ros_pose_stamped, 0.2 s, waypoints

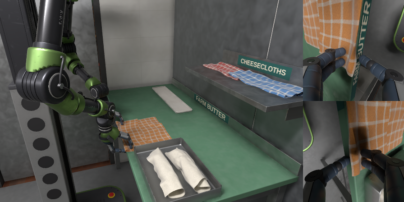R 231 -128 801, 62 0 -79, 79 0 62, 20, tips 0 -15 143, 12 22 146, -12 22 146. L 233 114 800, 62 0 -79, -79 0 -62, 25, tips 0 19 144, 12 -23 146, -12 -23 146. Base. Camera 95 -953 1393, 28 88 -39, 95 -31 -1
right_pose: {position: {x: 0.2312, y: -0.1278, z: 0.8006}, orientation: {x: 0.669, y: 0.667, z: 0.230, w: 0.231}}
right_gripper: {position: 0.0199}
right_thumb: {thumb_x: 0.0000, thumb_y: -0.0151, thumb_z: 0.1431}
right_index: {index_x: 0.0115, index_y: 0.0217, index_z: 0.1458}
right_middle: {middle_x: -0.0115, middle_y: 0.0222, middle_z: 0.1460}
left_pose: {position: {x: 0.2332, y: 0.1143, z: 0.8002}, orientation: {x: -0.669, y: 0.667, z: -0.231, w: 0.231}}
left_gripper: {position: 0.0250}
left_thumb: {thumb_x: 0.0000, thumb_y: 0.0190, thumb_z: 0.1444}
left_index: {index_x: 0.0115, index_y: -0.0229, index_z: 0.1464}
left_middle: {middle_x: -0.0115, middle_y: -0.0233, middle_z: 0.1462}
base: {forward: 0.0000, left: 0.0000, turn_left: 0.000}

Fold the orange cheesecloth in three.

right_pose: {position: {x: 0.2288, y: -0.1276, z: 0.7995}, orientation: {x: 0.670, y: 0.668, z: 0.229, w: 0.231}}
right_gripper: {position: 0.0197}
right_thumb: {thumb_x: 0.0000, thumb_y: -0.0151, thumb_z: 0.1441}
right_index: {index_x: 0.0115, index_y: 0.0197, index_z: 0.1458}
right_middle: {middle_x: -0.0115, middle_y: 0.0202, middle_z: 0.1460}
left_pose: {position: {x: 0.2308, y: 0.1145, z: 0.8001}, orientation: {x: -0.670, y: 0.668, z: -0.229, w: 0.230}}
left_gripper: {position: 0.0230}
left_thumb: {thumb_x: 0.0000, thumb_y: 0.0180, thumb_z: 0.1444}
left_index: {index_x: 0.0115, index_y: -0.0202, index_z: 0.1471}
left_middle: {middle_x: -0.0115, middle_y: -0.0223, middle_z: 0.1462}
base: {forward: -0.0001, left: 0.0002, turn_left: 0.000}
